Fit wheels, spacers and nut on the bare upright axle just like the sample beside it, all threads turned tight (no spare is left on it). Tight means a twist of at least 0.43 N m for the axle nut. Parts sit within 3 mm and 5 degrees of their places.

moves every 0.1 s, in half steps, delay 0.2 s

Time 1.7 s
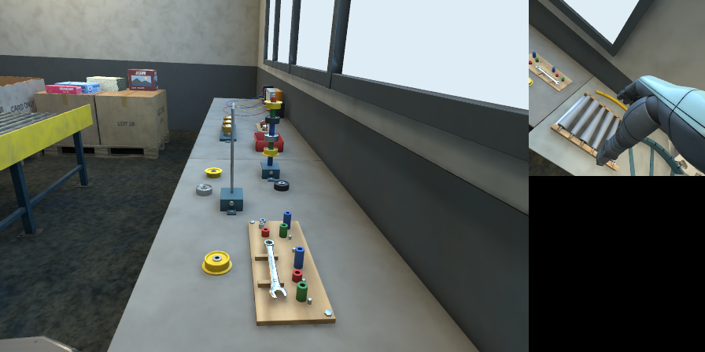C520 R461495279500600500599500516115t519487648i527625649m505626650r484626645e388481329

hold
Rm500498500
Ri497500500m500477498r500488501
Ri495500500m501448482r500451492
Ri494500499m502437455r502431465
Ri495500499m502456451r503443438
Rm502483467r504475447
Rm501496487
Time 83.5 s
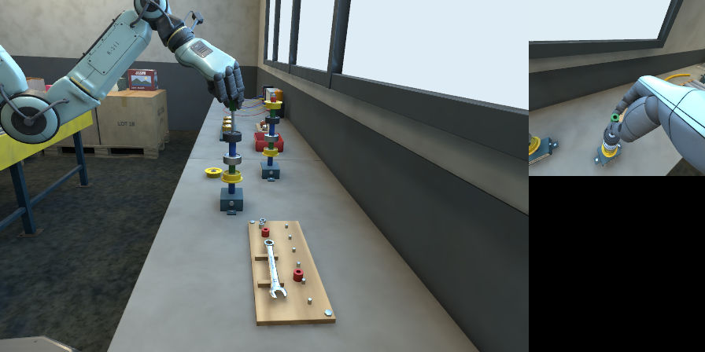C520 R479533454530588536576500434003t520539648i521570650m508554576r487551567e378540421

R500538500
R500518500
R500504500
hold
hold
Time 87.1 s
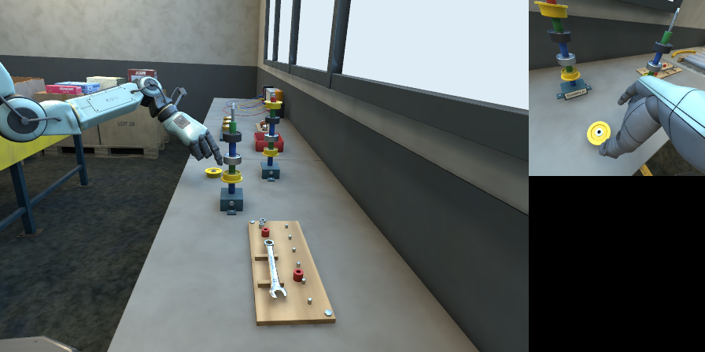C520 R456583502532589533573499432064t519500649i520612650m508552590r487548580e361542433

hold
R500500500
hold
R502506501t500504500i500497500
R505514504t500505500i500496500
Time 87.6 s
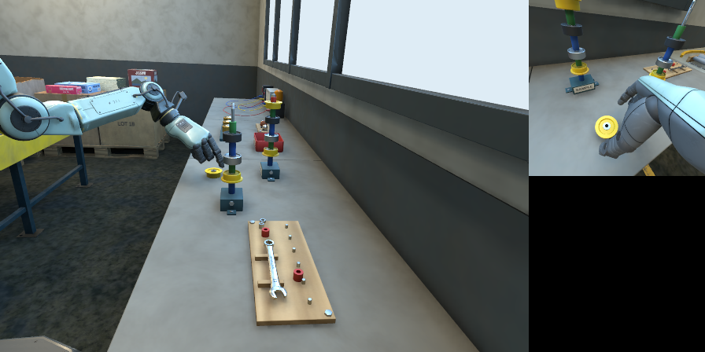C520 R456586506530588535576500435064t519500649i520612650m508552590r487548580e361542434

R507524509t500505500i500496500
R508532512t500505500i500496500
R508532512t500505500i500496500
R507528509t500505500i500496500
R506518507t500504500i500496500
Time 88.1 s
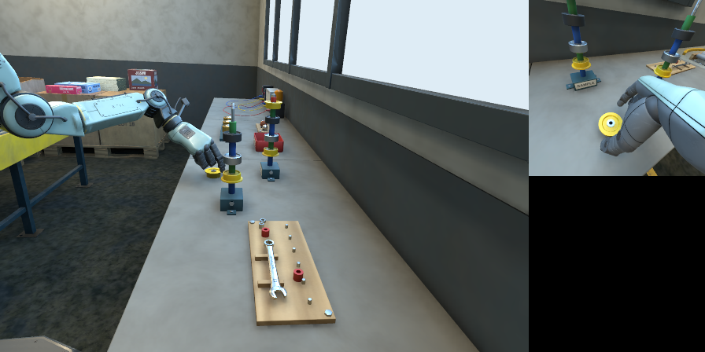C520 R458592508530589535576500435054t520506649i520607650m508552590r487548580e363541435

R503510503t500504500i500496500
Rt500504500i500496500
Rt500504500i500495500
R500500500t500504500i500495500
Rt500504500i500495500
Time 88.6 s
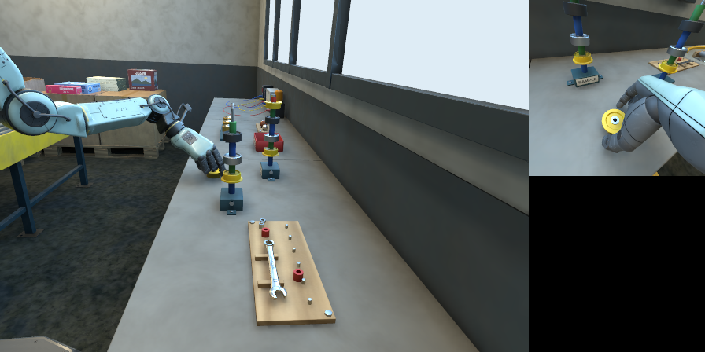C520 R459596509530588535576500435044t520513649i520600650m508552590r487548580e364540437

Rt500504500i500495500
Rt500504500i500495500
Rt500504500i500495500
Rt500504500i500495500
Rt500502500i500497500
Rt501508499i501491499m500500497r500500498
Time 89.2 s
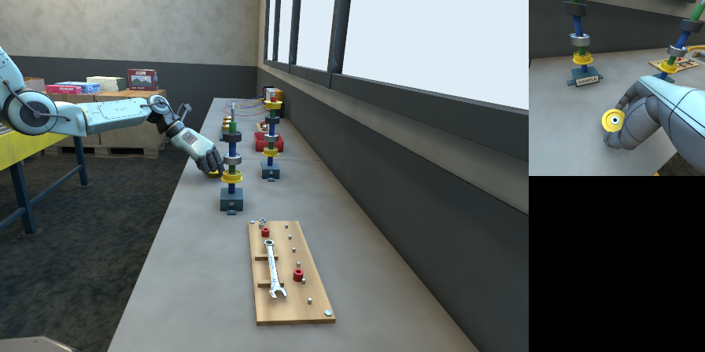C520 R459596509530588535576500435034t519519649i520592650m508552590r487548580e364540437

Rt501515498i502485497m500499496r500500496
Rt501516498i502484497m500500496
Rt501518497i502483497m500500496r500500496
Rm500500496r500500497
Rm500500496r500500497
R501488498m500500496r500501497
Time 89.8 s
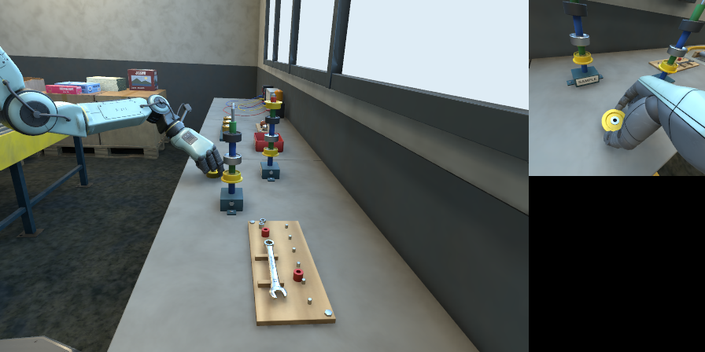C520 R459596509530588535576500435032t520520649i520590650m508552584r487548574e364540437

R501468496
R507444488501500498500m500500496r500501497
R512426473
R519416460503498499500m500501498r500501498
R522416453
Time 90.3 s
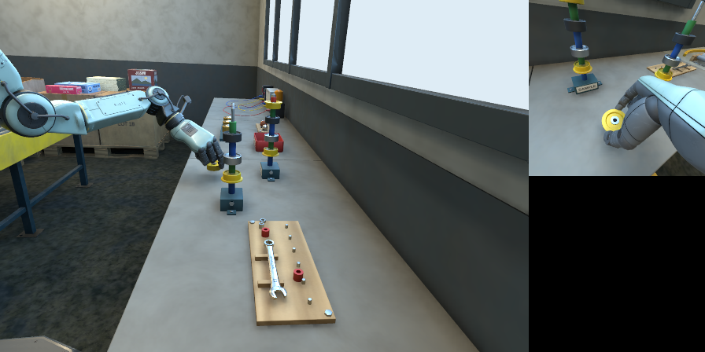C520 R460587507531588536576500435031t520520649i520590650m508552578r487550570e364540436

R524418449m500502499r500502498
R525418452501498498500
R523420451
R521420446
R521420444
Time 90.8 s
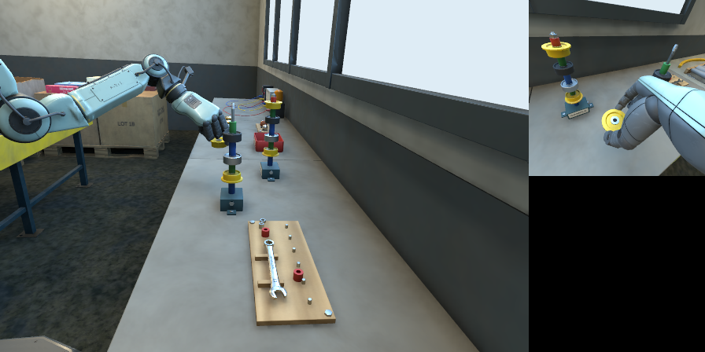C520 R466563494531587538577500436033t520520649i520590650m508554576r487552567e365542430

R521420444500502500500
R519420443
R519422443
R519424443498502499500
R518422441
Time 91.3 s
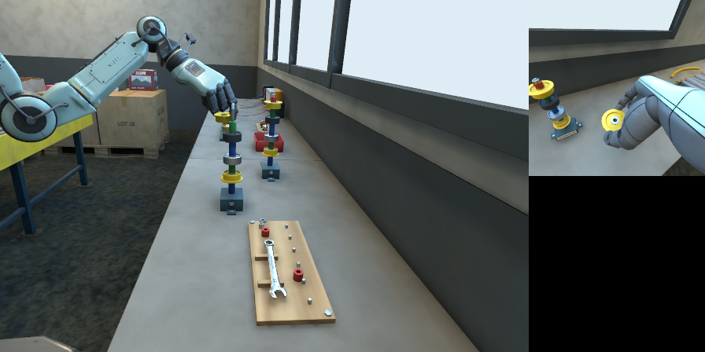C520 R472541478531587538577500436033t520520649i520590650m508554576r487552567e371541428

R520434435499502502500
R525452428497502503500
R523476434
R518498451
R511508472
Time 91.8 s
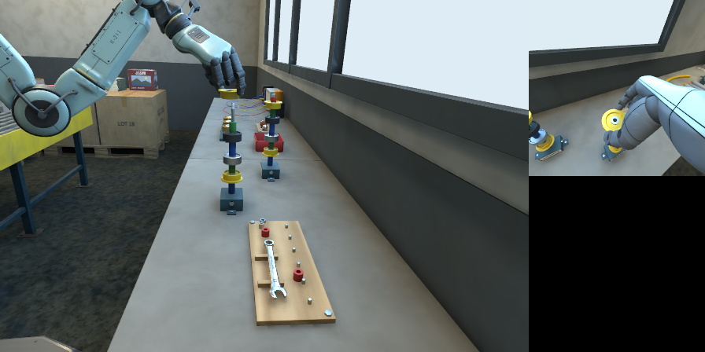C520 R478523460531588536576500435033t520520649i520590650m508554576r487552567e381537427

R502504488
hold
R499500502
hold
hold
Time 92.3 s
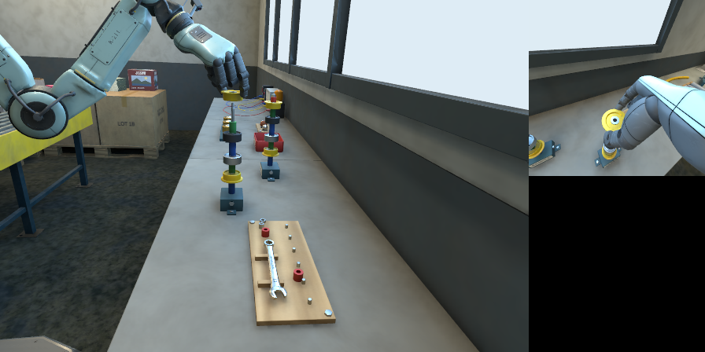C520 R479524454531588536576500435033t520520649i520590650m508554576r487552567e382537423

R500500500
R500504500
R500508500
R500508500
R500508500
R500510500
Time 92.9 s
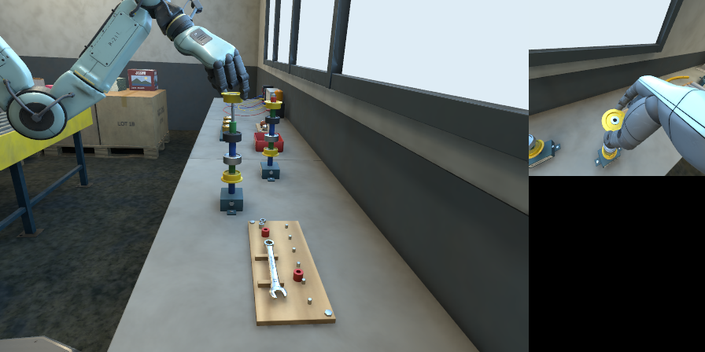C520 R479526454531588536576500435033t520520649i520590650m508554576r487552567e381538423

R500510500
R498506499
hold
R500500500
hold
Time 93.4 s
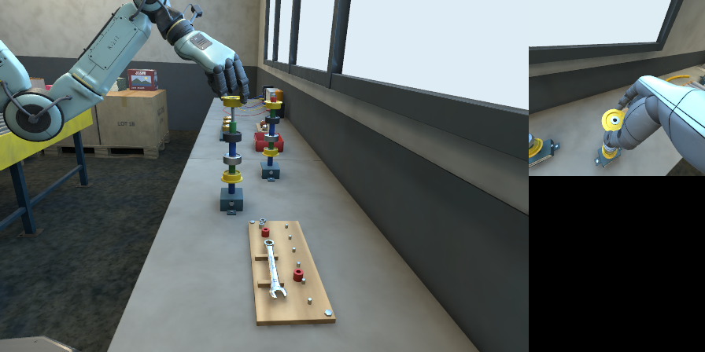C520 R479528454531588536576500435033t520520649i520590650m508554576r487552567e380538422

R500502500
R500520500
R500538500
R500540500
R500536500
R500520500
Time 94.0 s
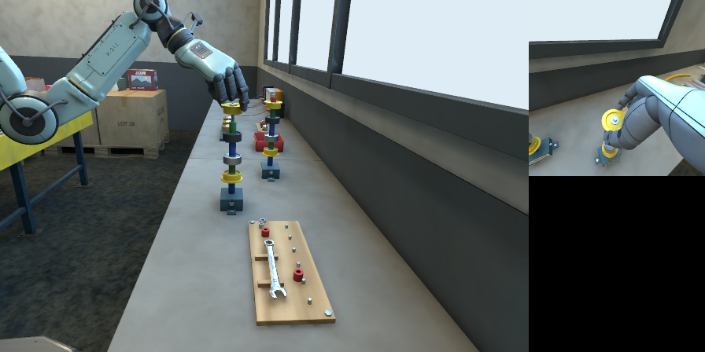C520 R479533454531588536576500435033t520520649i520590650m508554576r487552567e378540421

hold
hold
R500502500t500513498i501487498
R500504500t500504500i500496500
Rt500499500i500501500
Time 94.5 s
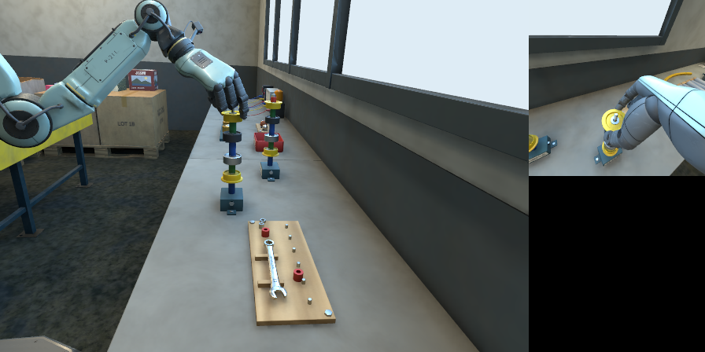C520 R479537455531588536576500435033t520520649i520590650m508554576r487552567e375541420

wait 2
Rt500499500i500501500
Rt500497500i500503500
Rt500493500i500508500m500499504r500498504
Rt500492500i500509500m500498508r500497507
Rt500495500m500498509r500497508
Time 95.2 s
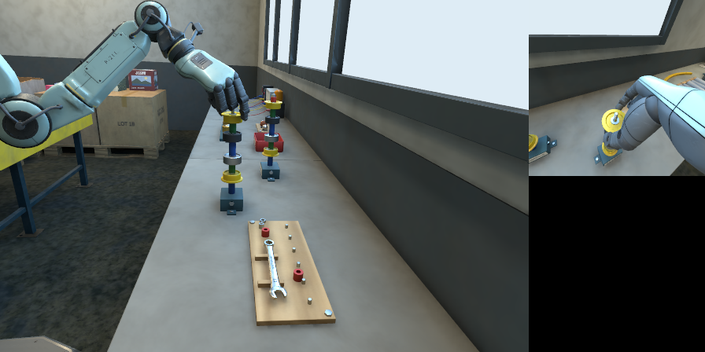C520 R479538455531588536576500435039t519516649i519594650m508554576r487552567e375541420

Rt500501500i500500499m500500507r500499507
R493490491t500501500i500499500m500500505r500500505
R483474477499498502500m500500504r500500503
R486484452497492503500r500500502
R496512426494482504500
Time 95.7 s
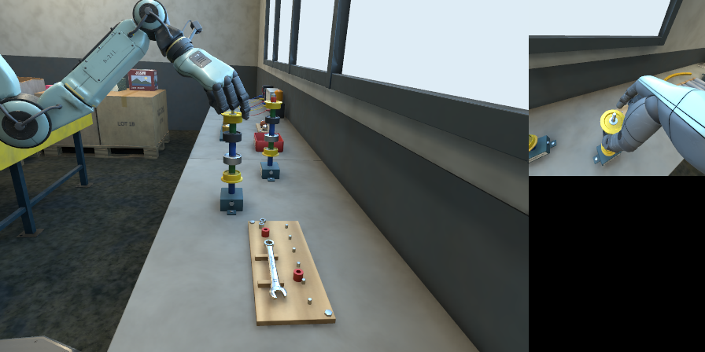C520 R478536453531588536576500435045t519512649i519600650m508552588r487549578e375541420

R512542417494474504500
R527562423496470505500
R535574430497468503500
R540578438498470499500
R543578442501472498500
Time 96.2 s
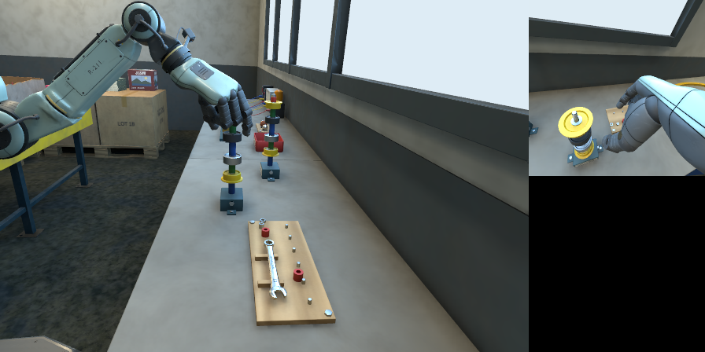C520 R480545434519591537588501453045t519512649i519600650m508552589r487548580e372544409

R545580442501472498500
R547582443503472499500
R548580446505474498500
R547576449505476498500
R544572452503480497500
